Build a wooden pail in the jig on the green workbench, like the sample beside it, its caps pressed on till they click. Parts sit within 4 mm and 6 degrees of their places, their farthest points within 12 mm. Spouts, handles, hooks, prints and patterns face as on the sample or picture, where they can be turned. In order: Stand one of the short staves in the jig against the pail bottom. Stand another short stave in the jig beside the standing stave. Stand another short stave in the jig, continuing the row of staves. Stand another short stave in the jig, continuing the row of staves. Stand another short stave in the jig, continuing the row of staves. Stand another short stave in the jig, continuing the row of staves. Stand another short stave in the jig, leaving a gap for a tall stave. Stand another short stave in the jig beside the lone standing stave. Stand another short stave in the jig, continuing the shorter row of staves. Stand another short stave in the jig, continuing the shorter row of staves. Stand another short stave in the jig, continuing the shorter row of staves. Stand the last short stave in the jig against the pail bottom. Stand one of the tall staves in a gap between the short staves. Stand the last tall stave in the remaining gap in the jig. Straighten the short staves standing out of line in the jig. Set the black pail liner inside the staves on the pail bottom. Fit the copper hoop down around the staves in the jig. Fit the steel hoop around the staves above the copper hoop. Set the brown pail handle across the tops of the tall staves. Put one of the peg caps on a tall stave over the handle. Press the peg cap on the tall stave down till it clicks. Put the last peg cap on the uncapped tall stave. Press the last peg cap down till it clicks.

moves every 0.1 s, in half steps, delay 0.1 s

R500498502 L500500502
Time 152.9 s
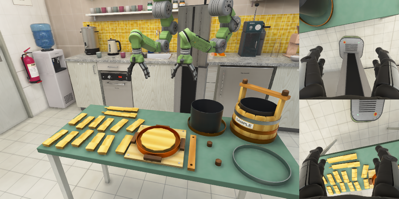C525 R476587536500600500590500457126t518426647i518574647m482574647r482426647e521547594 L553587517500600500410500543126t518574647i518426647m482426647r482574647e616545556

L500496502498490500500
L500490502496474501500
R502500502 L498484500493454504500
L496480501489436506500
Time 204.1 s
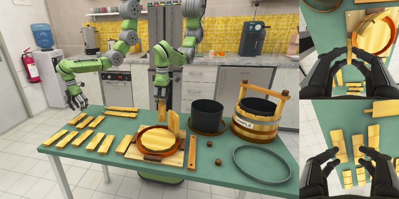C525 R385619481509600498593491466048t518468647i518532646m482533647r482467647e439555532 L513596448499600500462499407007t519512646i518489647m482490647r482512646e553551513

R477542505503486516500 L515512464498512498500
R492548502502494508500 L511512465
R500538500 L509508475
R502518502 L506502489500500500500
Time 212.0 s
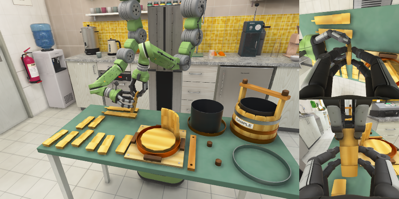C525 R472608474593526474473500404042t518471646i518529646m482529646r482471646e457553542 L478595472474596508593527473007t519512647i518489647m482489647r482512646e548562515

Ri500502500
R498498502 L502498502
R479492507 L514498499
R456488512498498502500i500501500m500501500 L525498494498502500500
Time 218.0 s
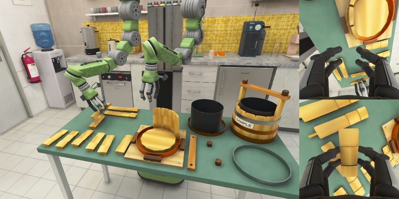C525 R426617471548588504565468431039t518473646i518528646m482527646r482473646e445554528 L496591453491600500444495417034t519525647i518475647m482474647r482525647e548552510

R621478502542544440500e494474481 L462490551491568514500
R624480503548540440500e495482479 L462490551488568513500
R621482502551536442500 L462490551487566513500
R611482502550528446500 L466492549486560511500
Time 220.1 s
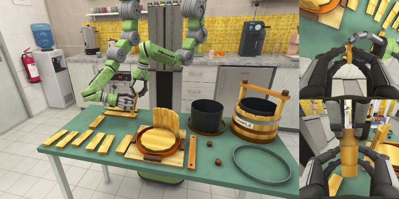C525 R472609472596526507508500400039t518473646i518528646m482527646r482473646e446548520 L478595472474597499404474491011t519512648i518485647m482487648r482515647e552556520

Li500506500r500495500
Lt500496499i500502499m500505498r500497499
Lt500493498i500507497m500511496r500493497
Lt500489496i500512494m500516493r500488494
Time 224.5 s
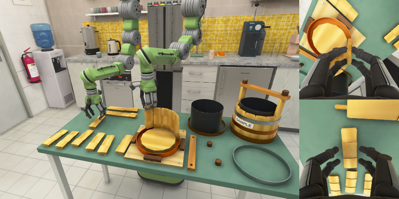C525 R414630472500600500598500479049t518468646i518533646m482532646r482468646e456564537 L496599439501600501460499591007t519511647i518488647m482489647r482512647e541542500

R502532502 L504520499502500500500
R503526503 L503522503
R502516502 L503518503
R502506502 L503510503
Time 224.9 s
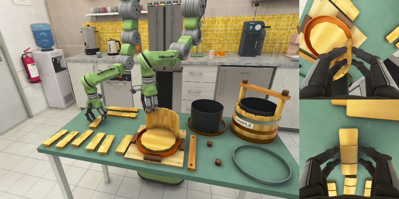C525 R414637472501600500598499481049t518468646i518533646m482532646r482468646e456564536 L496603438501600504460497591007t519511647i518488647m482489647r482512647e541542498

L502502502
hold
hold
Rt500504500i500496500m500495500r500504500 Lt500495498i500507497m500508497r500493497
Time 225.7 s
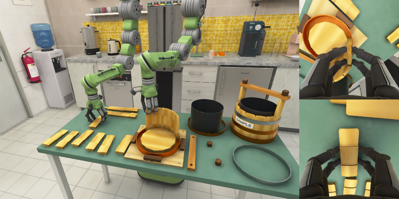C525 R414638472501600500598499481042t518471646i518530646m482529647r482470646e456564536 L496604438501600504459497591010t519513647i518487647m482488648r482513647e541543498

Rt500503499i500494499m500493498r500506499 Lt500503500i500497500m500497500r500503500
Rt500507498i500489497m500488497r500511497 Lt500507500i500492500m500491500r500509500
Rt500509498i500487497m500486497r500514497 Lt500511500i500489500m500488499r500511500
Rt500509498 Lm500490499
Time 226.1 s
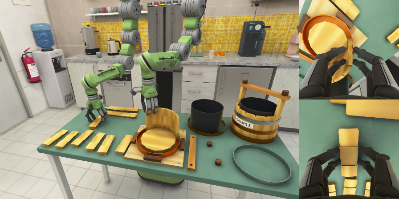C525 R414638472501600500598499481040t518472646i518528646m482527646r482471646e456564536 L496605438501600504459497591020t519518647i518482647m482483648r482518647e541543499

Rm500488497 Lt500505499r500505499
hold
hold
R502486502 L502490502
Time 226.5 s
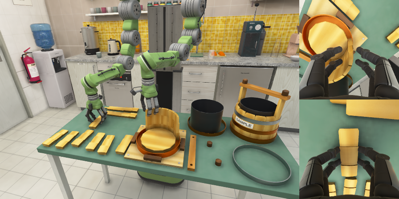C525 R414638472501600500598499481039t518473646i518528646m482527646r482472646e456564536 L496605438501600504459497591034t519525646i518475647m482475647r482525646e541543499

R502464502 L502476502
R506440501500502498500 L500458502
R513424501500508492500 L501446506500496500500
R527430502502518481500 L499450513500490502500
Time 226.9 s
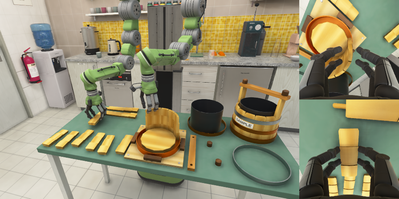C525 R415629472502600500598498480039t518473646i518528646m482527646r482472646e456564537 L496598438501600504459497591034t519525646i518475647m482475647r482525646e541541499

R546454502506532470500 L493468522499480504500
R564472500513542458500 L487482534499466506500
R578478499519550447500 L481488545500454508500
R584478498524554443500 L479490552500446510500
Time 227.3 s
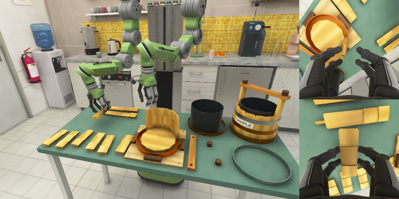C525 R426620472525597502587478456039t518473646i518528646m482527646r482472646e454561535 L494592443497600503443496582034t519525646i518475647m482475647r482525646e542541502

R586480499528554443500 L476492559503442512500
R586478499535550443500 L477490562505440513500
R588478501540546442500 L477490562505438513500
R588480501545542443500 L476490560507438513500
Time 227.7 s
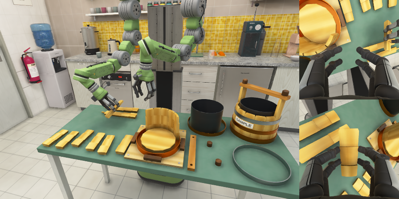C525 R444615472562578505552464423039t518473646i518528646m482527646r482472646e451555531 L488590455487599501415489551034t519525646i518475647m482475647r482525646e546546510

R588482501549540444500e484482473 L476490560509440514500
R586482499551534446500e485486470 L476490557509444514500
R582482498550526448500 L480492547509450512500
R567484499542520458500 L486494538508462508500
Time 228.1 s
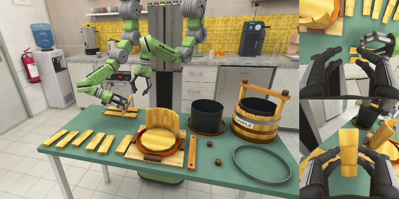C525 R463611472588546507518482403039t518473646i518528646m482527646r482472646e448551526 L482588467478598499403478511034t519525646i518475647m482475647r482525646e550551517

R549488501532514470500 L492494526506474507500
R531494501520508481500 L496496517505484503500
hold
hold
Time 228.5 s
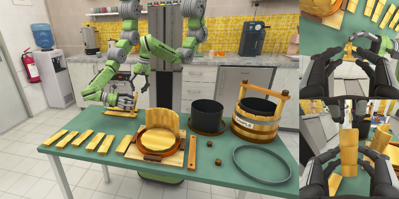C525 R472609472596526507507500400039t518473646i518528646m482527646r482472646e446549521 L480587472475597498404474493034t519525646i518475647m482475647r482525646e552553520

R500498502
hold
L498510500500500502500t500496501i500506500m500505500r500496501
L494530499
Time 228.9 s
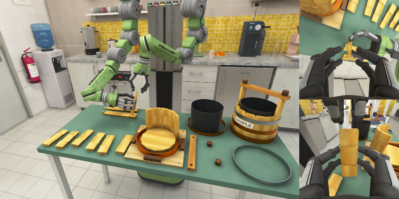C525 R472609471596526507507500400039t518473646i518528646m482527646r482472646e446549521 L480587472474597498404474493034t519525646i518475647m482475647r482525646e552553520

L492540500t500496500i500506500m500505500r500496500
L494530499t500494500i500506500m500505500r500494500
L498516500t500494500i500506500m500505500r500494500
L500506502500500502500i500506500m500505500
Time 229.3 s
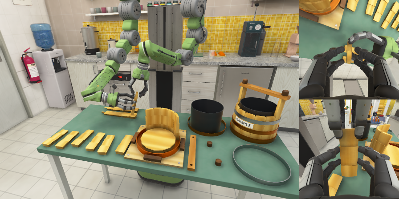C525 R472609471596526507507500400039t518473646i518528646m482527646r482472646e446549521 L478594472474597499404474493021t519519647i518482647m482481647r482520647e552555520

Lt500494500i500506500m500505500r500494500
Lt500494500i500506500m500505500r500494500
Lt500494500i500506500m500505500r500494500
Lt500499500i500501499m500506500r500494500
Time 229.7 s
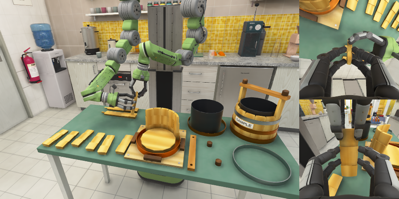C525 R472609471596526507507500400039t518473646i518528646m482527646r482472646e446549521 L478595472473596499404473493009t519512647i518487648m482486647r482513647e552556520

R502498502 Lm500501500r500497500
Lt500494497i500509496m500506497r500494497
Lt500490496i500514495m500510495r500490495
Lt500488495i500518493m500515493r500486493
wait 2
B503497504
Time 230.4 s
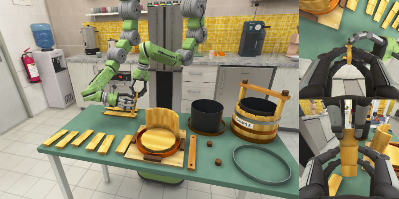C525 R472608471596526507507500400039t518473646i518528646m482527646r482472646e446549521 L478595472473596499404473493007t519511647i518488647m482488646r482511646e552556520

B512489514
B525479529
B536470542
B541466548
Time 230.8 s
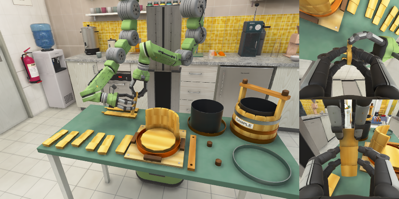C525 R472608467596527510511499401039t518473646i518528646m482527646r482472646e443549515 L478594468473596497404473489007t519511647i518488647m482488646r482511646e548556518

B541466547
B535471540
L507496505500500500500 B524479529
B510490514
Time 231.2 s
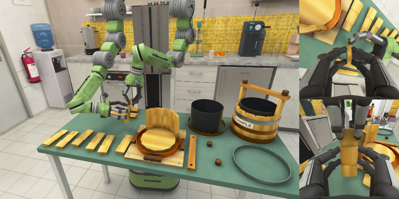C525 R465609446594526523524500403039t518473646i518528646m482527646r482472646e432549492 L471596447475597495406474476007t519511647i518488647m482488646r482511646e536556509

hold
hold
hold
L495502495
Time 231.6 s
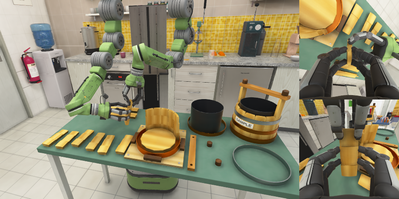C525 R467608445593527526527500404039t518473646i518528646m482527646r482472646e432549489 L473595446474596494407473474007t519511647i518488647m482488646r482511646e535556508

hold
hold
hold
hold
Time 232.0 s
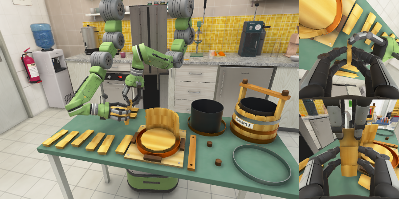C525 R466609444593526526527500404039t518473646i518528646m482527646r482472646e431549488 L472595445475597494407474474007t519511647i518488647m482488646r482511646e534555507

hold
hold
Rt500504499i500494499m500493499r500507499
Rt500501500i500499500m500499500r500501500
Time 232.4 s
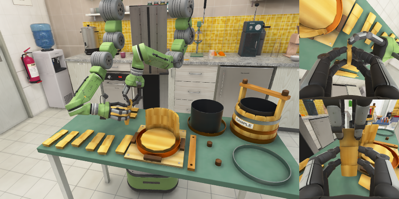C525 R466608445593526526527500404039t518473646i518528646m482527646r482472646e431549488 L472595446474596494407474474007t519511647i518488647m482488646r482511646e535556508

Rt500499500i500501500m500501500r500499500
Rt500498500i500502500m500502500r500499500
Rt500498500i500502500m500502500r500498500
Rt500497500i500502500m500503500r500498500 Li500515494
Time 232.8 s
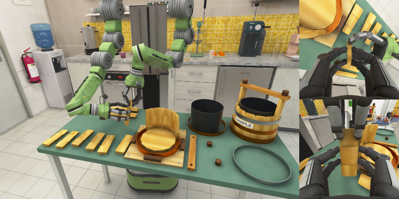C525 R466609444593526526527500404042t518471647i518530646m482529647r482470647e431549488 L472595445475597494407474474007t519511647i518488647m482488646r482511646e534555507

Ri500502500r500497500
Rm500503500r500499500
Rr500499500
Rt500499500i500501500
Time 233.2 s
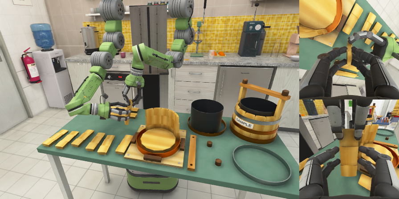C525 R466608444593526526527500404047t518468646i518531646m482531647r482468647e431549488 L472595446474596494407474474007t519511647i518488647m482488646r482511646e535555507

R492496500 L507498503
R470490494 L518498506
R450486488495498503500 L526498507500504498500
R435490486484496512500 L525500503497512497500
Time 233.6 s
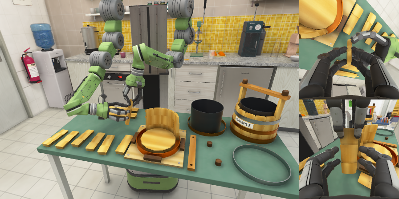C525 R463608444593526526527500404048t518468646i518532646m482532647r482468647e429548487 L473595446474596494407474474007t519511647i518488647m482488646r482511646e535556508

R428496487473492524500 L517500494496522493500
R426504488457486538500 L510500488495534489500
R424512490447478547500 L506498480493546485500
R422516491445472549500 L505498474492554483500
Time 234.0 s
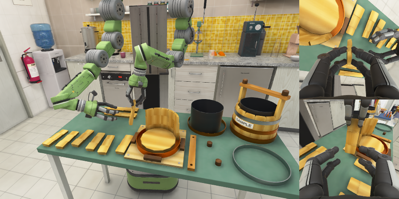C525 R448608440586546524533486407049t518467646i518532646m482533647r482468647e426546488 L477595445479598496403478489007t519511647i518488647m482488646r482511646e535554507

R422516489448466552500 L504500472494558483500
R421516487450462554500 L504500471497560484500
R421518487455458555500 L504500472497558484500
R424518488460456558500 L505500474499556486500
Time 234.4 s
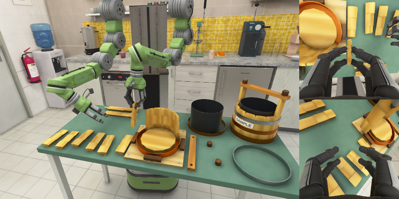C525 R430612437558580516561470427049t518467646i518532646m482533647r482468647e430552495 L478596439489599498405490530007t519511647i518488647m482488646r482511646e530550500

R426518490465456557500 L508500480499546488500
R431518493473456555500 L519504485500534492500
R443522494480462547500 L529508492499522496500
R460534495485472536500 L536512496500510498500
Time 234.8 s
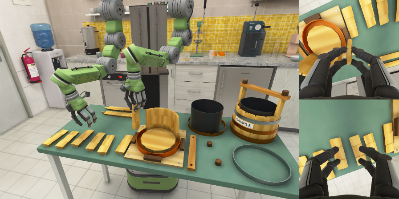C525 R413617434518598505589486457049t518467646i518532646m482533647r482468647e434560501 L480596434498600500420498560007t519511647i518488647m482488646r482511646e526546495

R477546497493482522500 L535510500
R491552498496492511500 L525506501
R500544500 L515504501
hold
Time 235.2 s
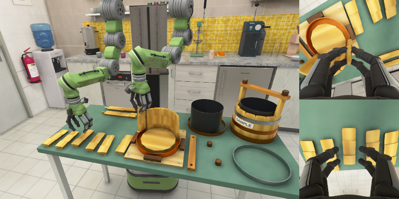C525 R406626433500600500596500471049t518467646i518532646m482533647r482468647e436563504 L486598433499600501423499564007t519511647i518488647m482488646r482511646e529547497

R502504502
hold
hold
R503512503 L508504500502500500500
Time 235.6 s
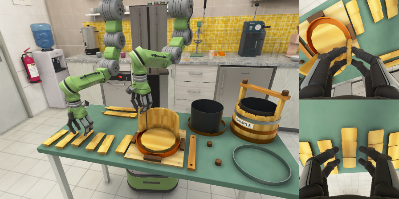C525 R406629433500600500596500471049t518467646i518532646m482533647r482468647e436563504 L487599433499600500423499563007t519511647i518488647m482488646r482511646e529547497

R505526503 L513510495
R504534501500502500500 L509516496502500502500
R502532502 L504518499
R500526502 L502520502
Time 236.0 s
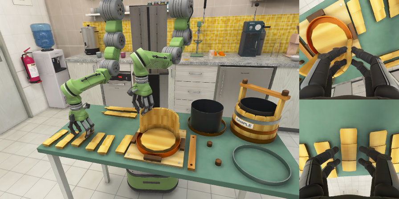C525 R406634433500600500595500470049t518467646i518532646m482533647r482468647e436564504 L488601432499600502423498563007t519511647i518488647m482488646r482511646e530547496

R500518502 L503518503
L501512504
R503502503
hold
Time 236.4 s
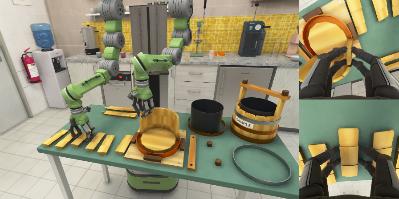C525 R406638433500600500595500470049t518467646i518532646m482533647r482468647e436564504 L488605432499600502423498563007t519511647i518488647m482488646r482511646e530549496

hold
Rt500503500i500498500m500497500r500503500 L502500502t500492497i500512496m500510496r500490496
Rt500505500i500496500m500495500r500505500 Lt500497499i500504499m500504499r500497499
Rm500495500 Lt500501500i500499500m500499500r500501500
Rt500505500i500496500m500495500r500505500 Lt500501500i500499500m500499500r500501500
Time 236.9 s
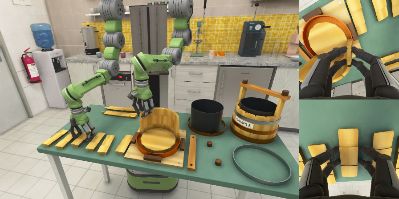C525 R406638433500600500595500470045t518470646i518531646m482531647r482470647e436564504 L488605432499600502423498563007t519511647i518488647m482488646r482511646e530549496

Rt500505500i500496500m500499500r500501500 Lt500502500i500498500m500498500r500502500
Rt500502499m500495499r500504499 Lt500502500i500498500m500498500r500502500
Rt500505498i500491498m500490497r500510497 Lt500506500i500494500m500494500r500506500
Rt500509497i500486496m500484496r500515496 Lt500511499i500490499m500489500r500510500
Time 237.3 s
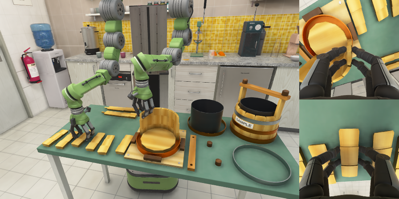C525 R406638433500600500595500470040t518473647i518529647m482529647r482472647e436564504 L488605432499600502423498563012t519514647i518486648m482486647r482514647e530549496

Rm500486496r500514496 Li500490499r500510500
hold
Ri500488497 Lr500504500
hold
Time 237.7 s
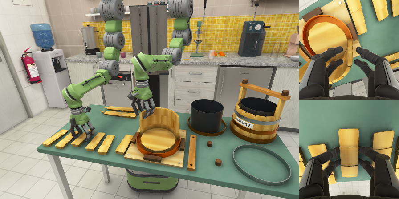C525 R406638433500600500595500470038t518473646i518528646m482527646r482473646e436564504 L488605432499600502423498563032t519524646i518476647m482476647r482523647e530549496

R502494502 L502496502
R502476502 L502484502
R502452502 L502468502
R507432503502502498500 L501452506500498500500
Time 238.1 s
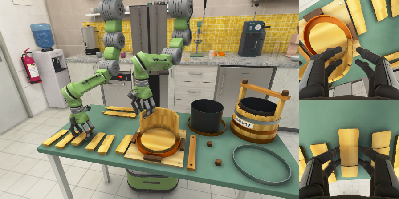C525 R406635434500600500595500470038t518473646i518528646m482527646r482473646e436564504 L488603432499600502423498563034t519525646i518475647m482475647r482525647e530548496

R520426508504506491500 L502446510500494500500
R540440514508516480500 L500456518499484504500
R560462520512524471500 L500474529499474506500
R582476529520534459500 L500484539498460509500
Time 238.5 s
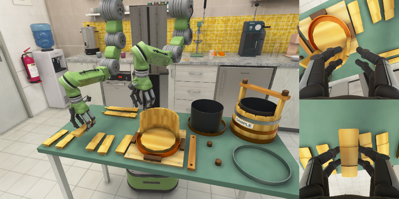C525 R412622435509600503592492462038t518473646i518528646m482527646r482473646e437562505 L488593435496600501418496557034t519525646i518475647m482475647r482525647e530545497

R602478535528540449500 L500486547499450513500
R613478539535542443500 L500488557501444514500
R617478538539542444500 L499488560503442516500
R619478539545542445500 L499488560503440516500
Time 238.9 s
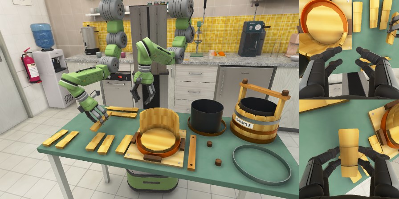C525 R434617442545588514571474435038t518473646i518528646m482527646r482473646e436559505 L487590445488599498404489524034t519525646i518475647m482475647r482525647e536549506

R619478539549538444500 L498488558503442516500
R619480539551534446500 L499488549505450515500
R617480540554530449500 L499490541507460513500
R606482536551522454500e508496498 L499494531506470509500
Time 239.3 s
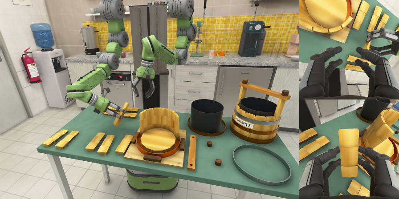C525 R460612451578558524542480411038t518473646i518528646m482527646r482473646e437554505 L487588456478597493404477485034t519525646i518475647m482475647r482525647e542554517

R588484530545516461500e507502496 L500496520503482505500
R566490522535512472500 L500498510503492503500
R547492516524508480500
R523496509512504489500
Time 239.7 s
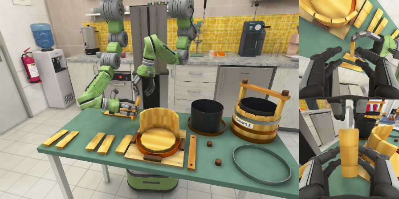C525 R477609456591530527529499404038t518473646i518528646m482527646r482473646e439554504 L486587459475597493407474473034t519525646i518475647m482475647r482525647e545555520

R507498505
hold
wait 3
L500500500
hold
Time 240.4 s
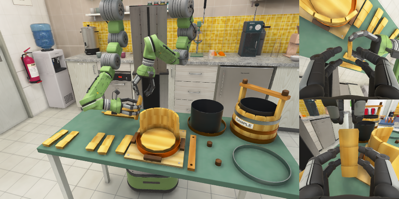C525 R478608457593526527528501404038t518473646i518528646m482527646r482473646e439554504 L486587459475597493407474473034t519525646i518475647m482475647r482525647e545555520

hold
hold
L494520501500498500500t500496500i500505500m500505500r500495500
L489538498500498502500
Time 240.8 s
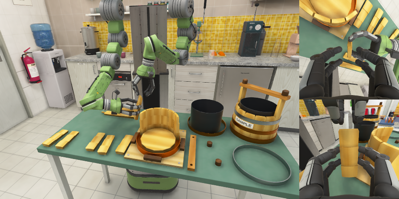C525 R478608457593526527528501404038t518473646i518528646m482527646r482473646e439554504 L486588459475597493407474473034t519525646i518475647m482475647r482525647e545555520

L489538498t500496500i500505500m500505500r500495500
L494524499t500496501i500505500m500505500r500494500
L498512500t500496501i500505500m500505500r500495500
Lt500496500i500505500m500505500r500494500
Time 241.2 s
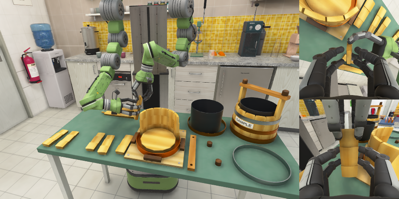C525 R478609457593526527528501404038t518473646i518528646m482527646r482473646e439554504 L484595458475596494407474473022t519519647i518481647m482481647r482519647e545557520

Lt500494500i500505500m500505500r500494500
Lt500494500i500505500m500505500r500494500
Lt500495500i500505500m500505500r500494500
Lt500494500i500505500m500505500r500494500
